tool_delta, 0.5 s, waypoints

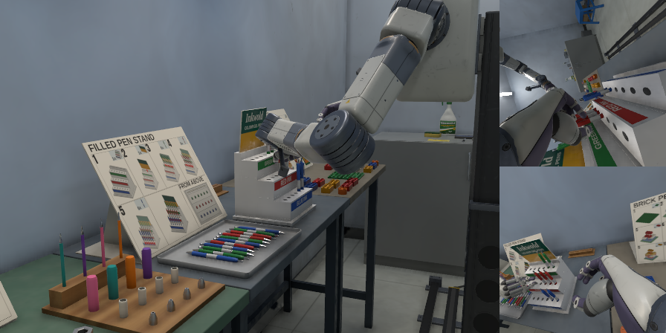R 266 149 1665, -39 57 -73, -85 8 51, 30, tips 15 24 124, 24 69 126, 7 69 125, -10 40 66, -22 39 60. L 91 231 1436, -34 46 82, -93 0 -38, 7, tips 15 -31 125, 15 -62 125, 6 -43 74, -10 -40 66, -22 -40 59. Base. Camera 1221, 0 17 99, 100 1 0

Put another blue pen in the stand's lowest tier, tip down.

R500500500500500500501t500499501m500500500r500500500l500500500 L603631396468511475499t500500500i500500500m500500500r500500500l500500499
